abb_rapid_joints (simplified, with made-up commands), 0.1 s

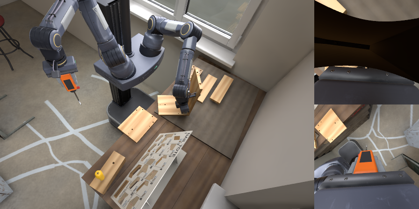R joints 32 -26 -25 100 -22 86 -28, 98 -500 356, 0 0 -100, -51 -86 0, 42. L joints -28 74 19 67 -62 67 114, 533 -96 63, 25 23 -94, 68 -73 0, 6. Torso joints 588. Base. Camera 653 -681 970, -26 47 -84, 79 60 9
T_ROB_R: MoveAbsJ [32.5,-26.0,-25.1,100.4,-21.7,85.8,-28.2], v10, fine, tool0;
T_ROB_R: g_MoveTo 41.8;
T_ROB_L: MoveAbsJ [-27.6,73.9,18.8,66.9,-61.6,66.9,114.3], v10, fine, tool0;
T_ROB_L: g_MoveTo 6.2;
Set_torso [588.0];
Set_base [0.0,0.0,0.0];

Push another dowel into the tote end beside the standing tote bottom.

T_ROB_R: MoveAbsJ [32.5,-26.0,-25.0,100.3,-21.7,86.0,-28.2], v10, fine, tool0;
T_ROB_R: g_MoveTo 32.1;
T_ROB_L: MoveAbsJ [-27.6,74.3,18.6,66.8,-61.7,66.6,114.5], v20, fine, tool0;
T_ROB_L: g_MoveTo 0.2;
Set_base [-0.1,0.1,0.0];
